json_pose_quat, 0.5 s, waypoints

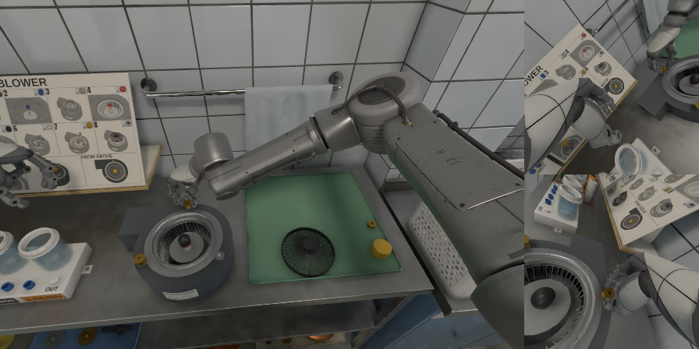R 615 162 118, -1 0 -100, 52 85 -1, 17, tips 16 35 134, 26 68 135, 7 67 135, -11 46 61. L 531 437 278, 0 0 -100, -94 34 0, 40, tips 14 -22 134, 25 -79 135, 7 -79 135, -11 -43 71. Base. Camera 139 -5 663, 72 -7 -69, -9 -100 0
{"right": {"position": [0.615, 0.162, 0.118], "rotation": [0.005, -0.270, -0.963, 0.002], "gripper": 0.017, "thumb": [0.016, 0.035, 0.134], "index": [0.026, 0.068, 0.135], "middle": [0.007, 0.067, 0.135], "ring": [-0.011, 0.046, 0.061]}, "left": {"position": [0.531, 0.437, 0.278], "rotation": [0.001, 0.574, -0.819, 0.001], "gripper": 0.040, "thumb": [0.014, -0.022, 0.134], "index": [0.025, -0.079, 0.135], "middle": [0.007, -0.079, 0.135], "ring": [-0.011, -0.043, 0.071]}, "base": [0.000, 0.000, 0.000]}

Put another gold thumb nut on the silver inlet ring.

{"right": {"position": [0.613, 0.162, 0.117], "rotation": [0.004, -0.688, -0.726, 0.003], "gripper": 0.002, "thumb": [0.013, 0.050, 0.129], "index": [0.024, 0.061, 0.134], "middle": [0.006, 0.058, 0.132], "ring": [-0.011, 0.045, 0.061]}, "left": {"position": [0.530, 0.437, 0.278], "rotation": [0.000, 0.574, -0.819, 0.001], "gripper": 0.041, "ring": [-0.011, -0.044, 0.071]}}
